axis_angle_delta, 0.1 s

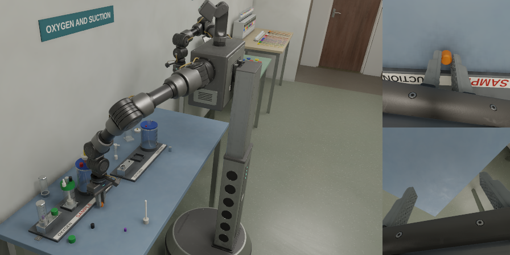R 389 -339 283, 0 0 -100, 78 -63 0, 98. L 365 603 24, 0 0 -100, 17 99 0, 16. Base. Camera -401 1607 1052, 30 -84 -46, -93 -36 6

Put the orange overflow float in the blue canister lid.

left position: 0.0 -0.1 0.8; gripper: 1.3
base: 0.0 0.0 0.0
